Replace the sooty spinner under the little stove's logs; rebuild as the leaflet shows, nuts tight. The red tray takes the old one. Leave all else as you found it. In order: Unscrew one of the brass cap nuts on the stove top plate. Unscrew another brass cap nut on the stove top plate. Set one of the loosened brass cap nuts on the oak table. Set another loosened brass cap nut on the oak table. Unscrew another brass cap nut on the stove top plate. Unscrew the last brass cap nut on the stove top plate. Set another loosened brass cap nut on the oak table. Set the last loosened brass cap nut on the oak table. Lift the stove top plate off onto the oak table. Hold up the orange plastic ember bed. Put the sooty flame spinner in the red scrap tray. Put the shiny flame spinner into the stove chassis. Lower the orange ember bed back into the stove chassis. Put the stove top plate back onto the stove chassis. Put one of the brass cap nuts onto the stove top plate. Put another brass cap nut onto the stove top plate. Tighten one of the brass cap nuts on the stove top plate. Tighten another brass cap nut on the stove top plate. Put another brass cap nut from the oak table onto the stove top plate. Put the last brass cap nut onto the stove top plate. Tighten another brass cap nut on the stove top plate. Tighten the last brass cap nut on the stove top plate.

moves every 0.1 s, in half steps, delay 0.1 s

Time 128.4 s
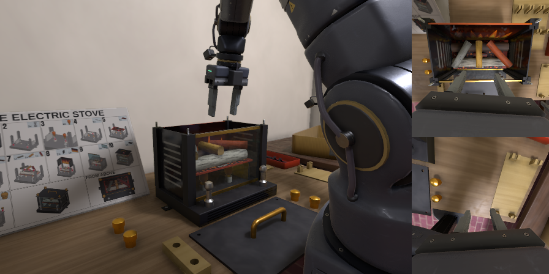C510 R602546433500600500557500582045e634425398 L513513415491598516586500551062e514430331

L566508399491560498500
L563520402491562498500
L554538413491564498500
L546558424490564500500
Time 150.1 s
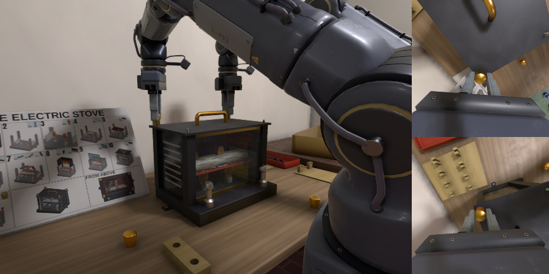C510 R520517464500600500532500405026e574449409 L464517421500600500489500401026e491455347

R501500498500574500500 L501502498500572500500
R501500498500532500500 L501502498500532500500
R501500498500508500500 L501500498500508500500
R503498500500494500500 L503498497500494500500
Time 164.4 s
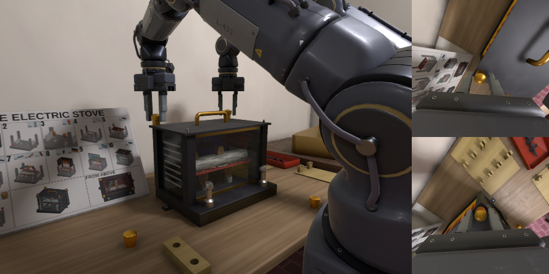C510 R519518464500600500600500507036e579449413 L464518421500600500593500464036e495452348

R501500498500382500500 L501500498500382500500
R503500497500382500500 L504498498500382500500
R503498500500384500500 L501496498500384500500
R501498498500382500500 L501498498500382500500
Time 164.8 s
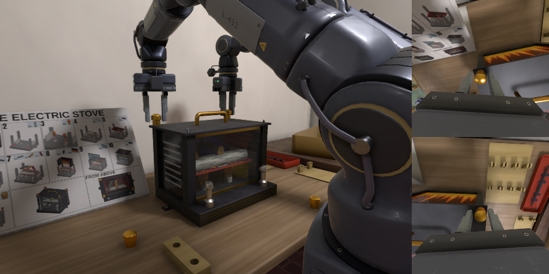C510 R520518464500600500562500579036e581449416 L464518421500600500589500545036e498451350

R501498498500382500500 L501498498500382500500
R503500497500380500500 L503498500500380500500
R503498500500382500500 L501498498500382500500
R501498498500384500500 L501500498500382500500e508502509
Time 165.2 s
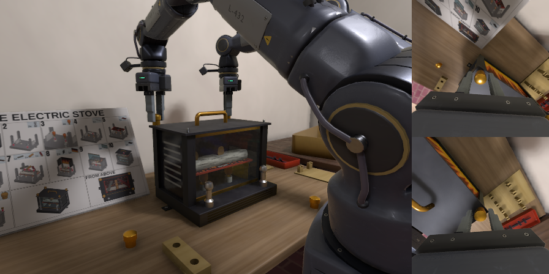C510 R520518464500600500483500599036e584450420 L464518421500600500526500597036e501449352

R501498498500382500500 L503500497500382500500
R503500497500380500500 L503498497500380500500
R503498497500382500500 L501498498500382500500
R501498498500380500500 L501498498500380500500
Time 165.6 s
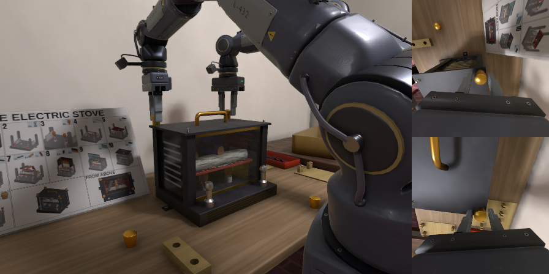C510 R520518464500600500416501554036e586452423 L464518421500600500446500584036e504448353

R501498498500384503500 L501500498500384500500
R503500500500384500500 L501498498500384500500
R501498498500390500464 L501498498500388500464
R501500498500428500500 L501498498500426500500
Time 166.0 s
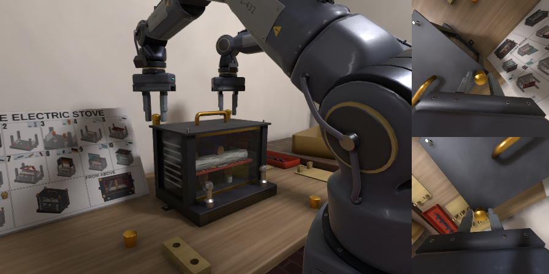C510 R520518464501600500403501474036e588453425 L464518421500600500401500517036e508448356

R501500498500466500500 L501498498500466500500
hold
R501498498500498500500
R503498497
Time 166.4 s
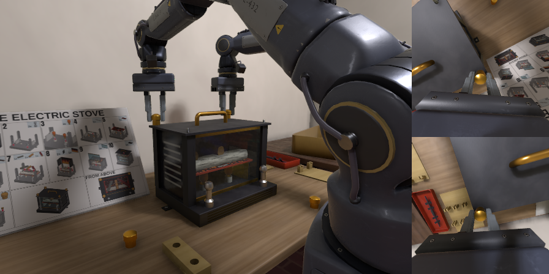C510 R519518464501600500412500452026e588454427 L464518421501600500400501493026e509448357

hold
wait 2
R503498497500546500500 L500498497502546501500
R503498497500594500500 L500498497502592501500
R503498497500618500500 L500498497502618501500
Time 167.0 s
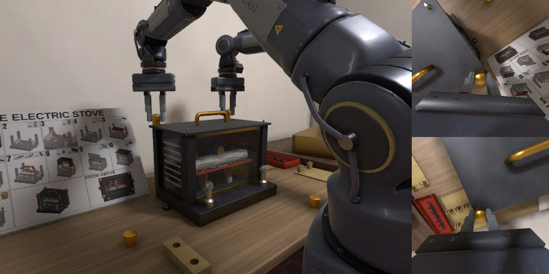C510 R519518464500600500405500470026e588454426 L464518421500600500401500513026e509448357

R501498498500618500500 L500498497502618501500
R501498498500616500500 L501498498502618501500
R501498498500620500500 L501498498502620501500
R501498498500618500500 L501498498502618501500
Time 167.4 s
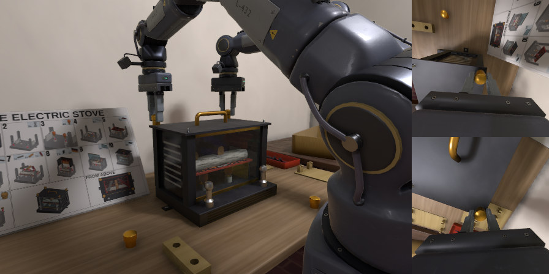C510 R520518464500600499420500560026e586452423 L464518421500600500452501588026e504449354

R501498498500618500500 L501498498502618501500
R501498498500620500500 L501498498502620501500
R501498498500620500500 L501498498502620501500
R501498498500618500500 L501498498501618498500
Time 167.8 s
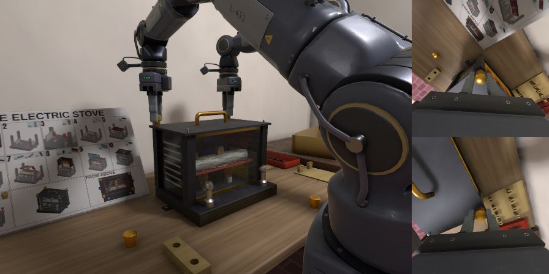C510 R520518464500600500480500598026e585451421 L464518421500600499523501597026e502449353

R501498498500618500500 L501498498501618498500
R501498498500620500500 L501498498501620498500
R501498498500620500500 L501498498503620500500
R501498498500620500500 L501498498501620498500
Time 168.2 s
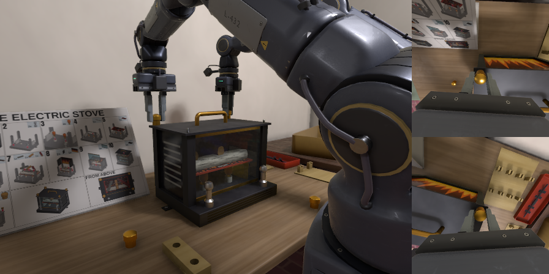C510 R520518464500600500559500581026e583449417 L464518421500600499587501549026e499451351

R501498498500620500500 L501498498501618498500e476516491
R501498498500618500500 L501498498501618498500
R501498498500620500500 L501498498501620498500
R501498498500616500500 L501498498500616500500
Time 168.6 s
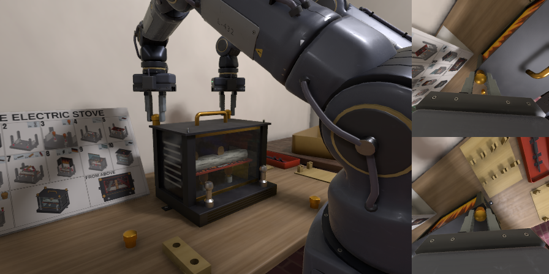C510 R520518464500600500600500510026e580449414 L464518421500600500594500467026e495452349

R501498498500618500500 L501498498500618500500
R501498498500616500500 L501498498500618500500
R501498498500620500500 L501498498500620500500
R501498498500618500500 L501498498500618500500
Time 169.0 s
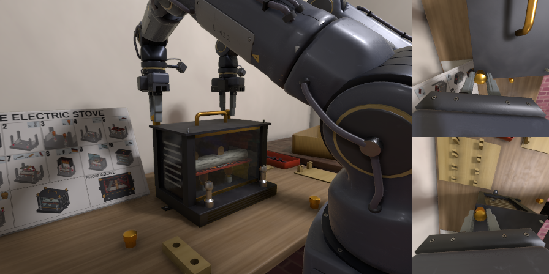C510 R519518464500600500567500425026e576449410 L464518421500600500529500404026e492455347

R501498498500618500500 L501498498500618500500
R501498498500618500500 L501498498500618500500
R501498498500612500510 L501498498500612500510
R501498498500574500500 L501498498500574500500
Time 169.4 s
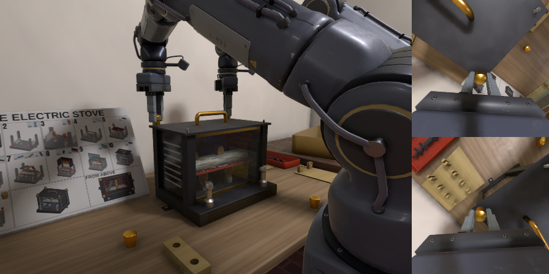C510 R519518464501600500500500400026e574450408 L464518421500600500458500409026e490456346

R501498498500530500500 L501498498500530500500
hold
R501498498500494500500 L504498498500494500500
R504500498500456500500 L504500498500456500500
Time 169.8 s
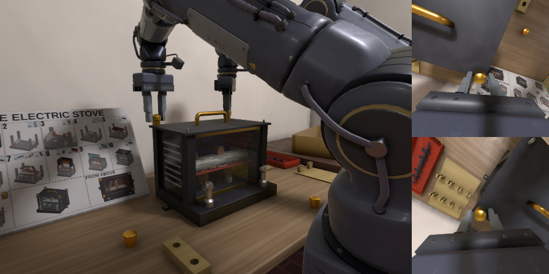C510 R519518464500600500478500403036e572450407 L464518421500600500439500421036e489457346

R504500498500412500500 L504498498500412500500
R504498498500386500500 L503498500500386500500
R503498500500382500500 L501498498500382500500
R503498500500382500500 L501498498500382500500e507498508
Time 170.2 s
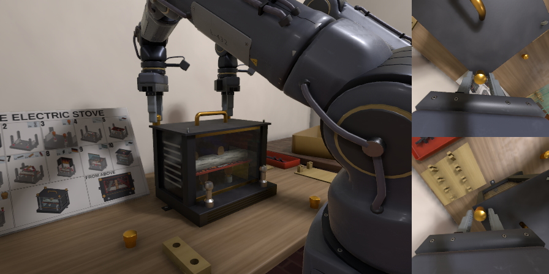C510 R519518464500600500537500407036e574449409 L464518421500600500495500400036e491455347

R501498498500382500500 L501498498500382500500
R501498498500384500500 L501498498500384500500
R503498500500382500500 L501498498500382500500
R503498500500384500500e507504513 L504498498500382500500
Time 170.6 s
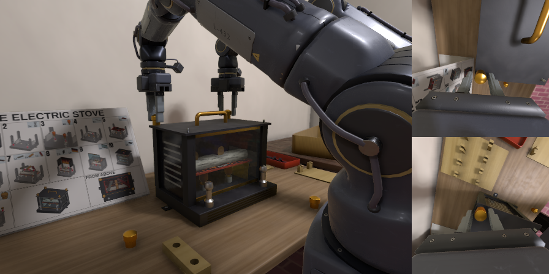C510 R519518464500600500594500466036e578449412 L464518421500600500571500429036e493454348

R503500497500382500500 L504500498500382500500
R501500496500380500500 L503498500500382500500
R503498500500382500500 L501498498500382500500
R503498500500382500500 L501498498500380500500
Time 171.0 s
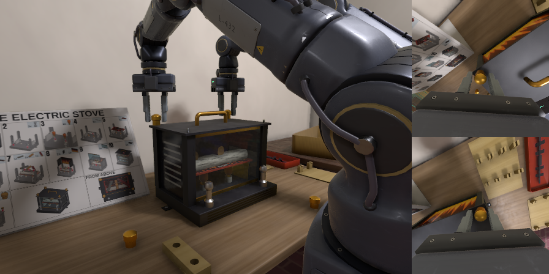C510 R519518464500600500583500556036e581449415 L464518421500600500599500516036e497451349

R501498498500384500500 L501498498500382500500
R501498498500382500500 L501498498500382500500
R501498498500380500500 L501498498500380500500
R503498497500382500500 L501498498500382500500
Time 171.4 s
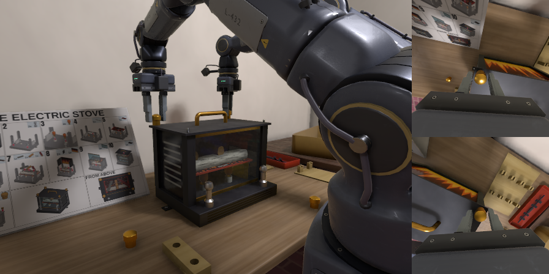C510 R519518464500600500525500597036e583450418 L464518421500600500563500577036e499450351

R503498497500380500500 L501498498500382500500
R501498498500382500500 L503498497500382500500
R501500498500380500500 L503500497500380500500
R501500498500384500500 L503500500500384500500
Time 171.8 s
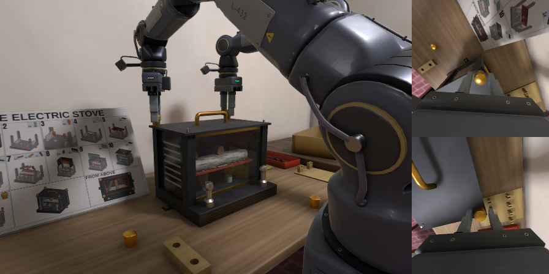C510 R519518464500600499445500583036e585451421 L464518421500600500484500599036e503449353

R504500498500384500500 L501498498500384500500e508504509
R503498500502382501500 L501498498500382500500
R501498498502382501500 L501498498500382500500
R501498498500384500500 L501498498500384500500
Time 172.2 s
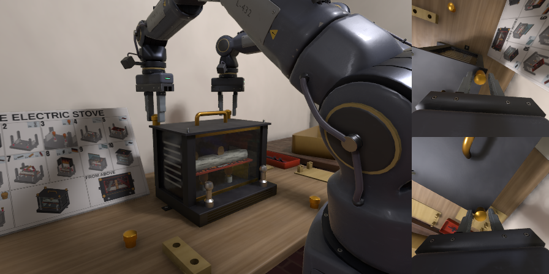C510 R520518464500600500400500505036e587453425 L464518421500600500411500546036e506448355

R501500498500388500464 L501498498500388500464
R501500498500426500500 L501498498500426500500
R503498497500468500500 L504498498502468501500
R503498497500492500500
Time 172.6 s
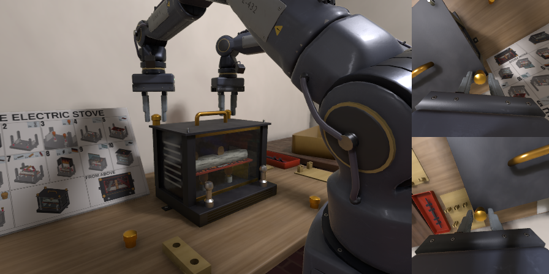C510 R519518464500600500412500452027e588454426 L464518421500600500400500494035e509448357

L500498497500498500500
hold
hold
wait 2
R503498497500546500500 L500498497500546500500
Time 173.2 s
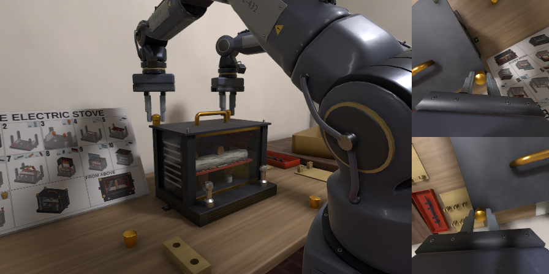C510 R519518464500600500412500452026e588454427 L464518421500600500400500493026e509448357

R503498497500592500500 L501498498500594500500
R503498497500618500500 L500498497500616500500
R503498497500620500500 L501498498501618498500
R501498498500618500500 L501498498501618498500
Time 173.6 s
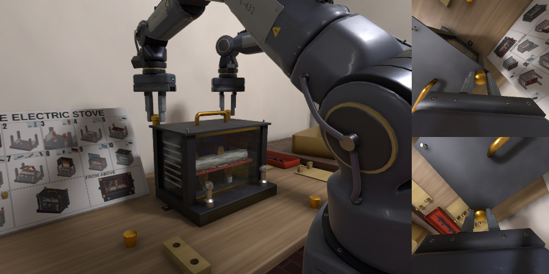C510 R520518464500600500400500501026e587453425 L464518421500600500410500543026e507448356

R501498498500618500500 L501498498500618500500
R500498497500620500500 L501498498500620500500
R501498498500616500500 L501498498500616500500
R501498498500618500500 L501498498500618500500
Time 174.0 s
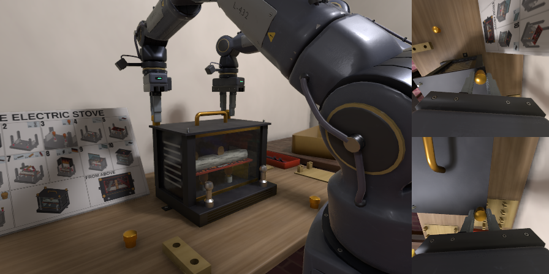C510 R520518464500600500441500581026e585451421 L464518421500600500481500598026e503449353

R501498498500620500500 L501498498501620498500
R501498498500618500500 L501498498501616498500
R501498498500618500500 L501498498500618500500
R501498498500618500500 L501498498502620501500
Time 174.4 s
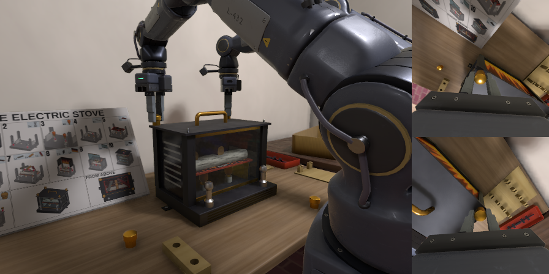C510 R520518464500600500511500599026e584450419 L464518421500600499551500586026e500450352

R501498498500616500500 L501498498502618501500
R501498498500618500500 L501498498501618498500
R501498498500616500500 L501498498500616500500
R500498500500592500500 L501498498500600500500
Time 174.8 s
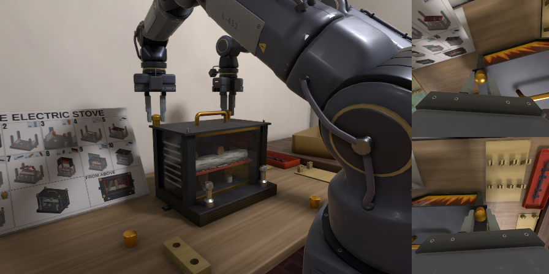C510 R520518464500600500581500558026e581449416 L464518421500600500598500519026e497451350

R501498498500570500500 L501498498500588500500
R501498498500554500500 L501498498500578500500
R501498498500552500500 L501498498500576500500
R501498498500552500500 L501498498501576498500e483514496
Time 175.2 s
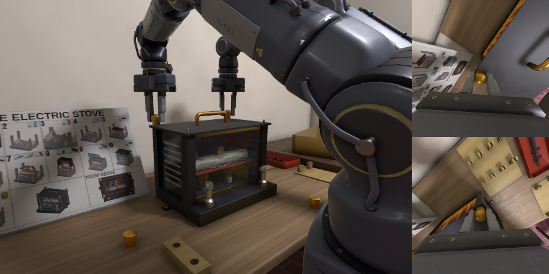C510 R520518464500600500600500508026e579449414 L464518421500600500590500456026e495452349

R501498498500554500500 L501498498501578498500
R501498498500556500500 L501498498500580500500
R501498498500552500500 L501498498502576501500
R501498498500534500500 L501498498500550500500
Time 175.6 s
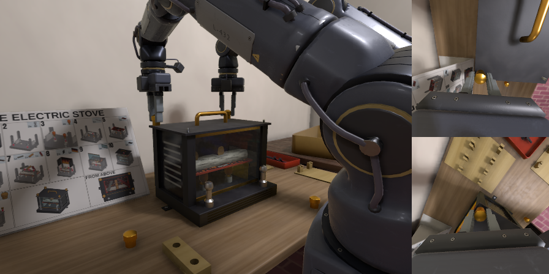C510 R520518464500600500596500472027e578449412 L464518421500600500556500417027e492454347

L501498498500522500500
hold
hold
R501498498502502501519 L503500500500502500519
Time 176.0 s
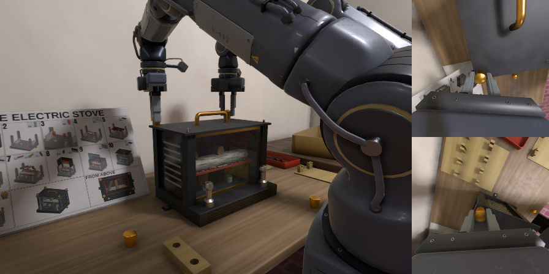C510 R520518464500600500591500459026e577449412 L464518421500600500537500407026e492455347

hold
hold
hold
L501498498
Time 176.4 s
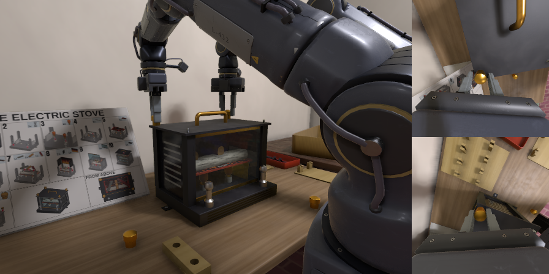C510 R519518464500600500591500459032e577449412 L464519421500600500536500407042e492455347

R503498500500502500500
R503496500 L503494497
R503482500 L503482497
R503462497 L503466497
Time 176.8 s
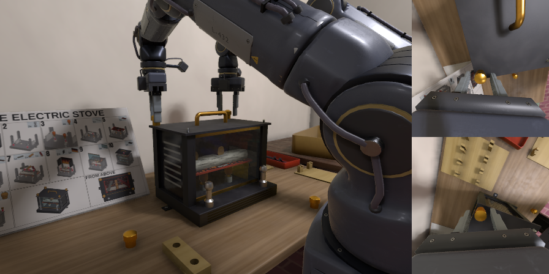C510 R519518464500600500591500458045e577449412 L464518421500600500536500407045e492455347

R509444489500496500500 L502448494502498501500
R520440478500492500500 L501440483500492500500
R544460451500480500500 L497458446500472500500
R566486424500468500500 L490482410500454500500
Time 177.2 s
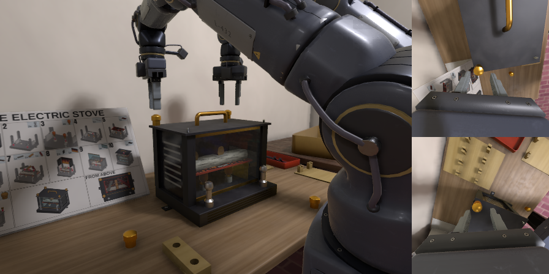C510 R522507461500600500592500462045e580445410 L464508419500600500540500408045e493452346

R578498409500462500500 L486498389500444500500
R580500410500460500500 L488502388500440500500
R581502411500460500500 L489512389500438500500
R580504410498460499500 L490520394498436499500
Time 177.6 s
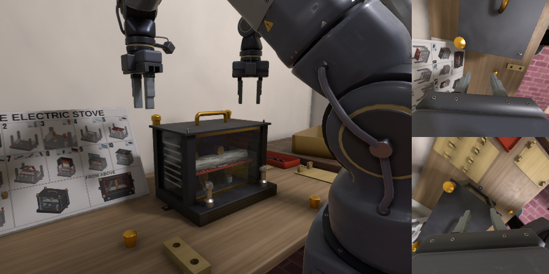C510 R537507444500600501599501488045e597430400 L461508397500600500573500431045e494441328

R579508407498460499500 L490540400498432499500
R580514410498458499500 L494558411500430500500
R575532416500458500500 L499578428500432500500
R570552423500456500500 L499592443500434500500
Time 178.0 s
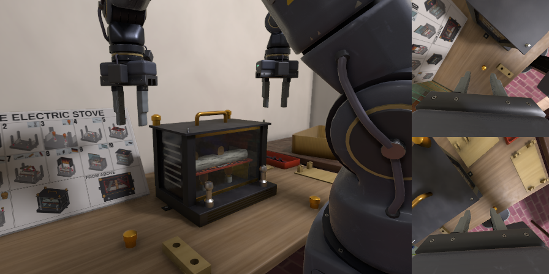C510 R553509426500600501599500517045e617423393 L459517377500600500596500473045e498435314

R560574435498454499500 L503600458498436499500
R548590449498456499500 L503602467498440499500
R539604457498458499500 L505608468499440502500
R532606464500462500500 L504604470499442502500
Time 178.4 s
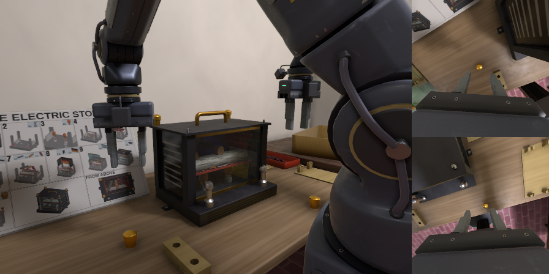C510 R565529412500600500587500550045e625422392 L459541368500600500597500522045e496437315

R532610467500460500500 L504604470500442500500
R532610467500460500500e424514518 L504598470500444500500
R528606468500462500500e411522521 L503574477502458501500
R528602468500464500500 L503550484502472501500
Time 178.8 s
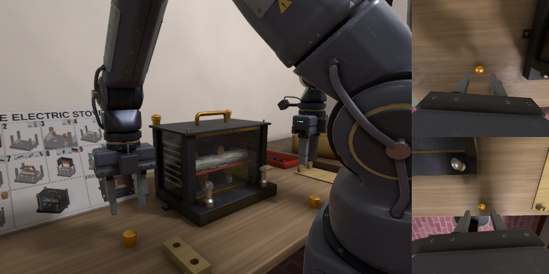C510 R571551406500600500569500572045e610425396 L460561362500600500583500556045e491442321

R523584475500470500500 L502524491500486500500
R515554484502480501500 L503506497
R510528490
hold
